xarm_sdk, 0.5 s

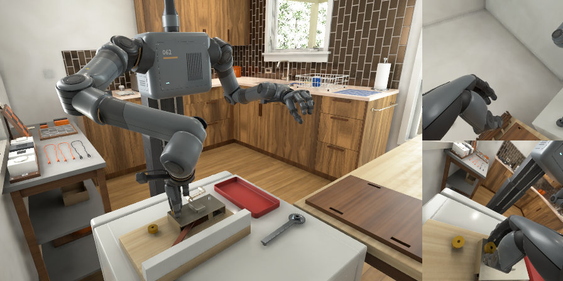R 497 -258 80, 2 0 -100, -93 36 -2, 25, tips 18 26 123, 25 67 125, 6 67 124, -14 43 56. L 509 250 253, 70 -30 -65, -60 25 -76, 36, tips 17 -21 124, 26 -73 125, 6 -73 124, -13 -40 67. Camera 1046 -507 482, -78 53 -33, 57 82 -4
right.set_servo_cartesian([497.2, -258.0, 80.2, -178.9, 0.5, -110.9])
right.set_gripper_position(219)
right.move_thumb(17.6, 26.2, 123.4)
right.move_index(25.4, 67.4, 125.1)
right.move_middle(5.6, 67.4, 124.3)
right.move_ring(-13.6, 42.9, 56.3)
left.set_servo_cartesian([509.3, 249.9, 252.6, -130.4, -0.3, -113.2])
left.set_gripper_position(317)
left.move_thumb(16.6, -20.7, 123.8)
left.move_index(25.9, -72.8, 124.9)
left.move_middle(5.6, -73.1, 124.3)
left.move_ring(-13.1, -40.3, 66.6)

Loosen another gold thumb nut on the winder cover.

right.set_servo_cartesian([496.5, -260.8, 82.4, -179.9, 1.0, -174.6])
right.set_gripper_position(324)
right.move_thumb(16.6, 20.1, 123.4)
right.move_index(25.9, 73.7, 124.5)
right.move_middle(5.6, 72.9, 124.4)
right.move_ring(-13.3, 40.5, 65.5)
left.set_servo_cartesian([508.7, 249.0, 253.0, -130.4, -0.2, -113.2])
left.move_thumb(16.8, -21.3, 123.8)
left.move_index(25.9, -72.6, 124.9)
left.move_middle(5.6, -73.7, 124.3)
left.move_ring(-13.2, -40.2, 66.7)
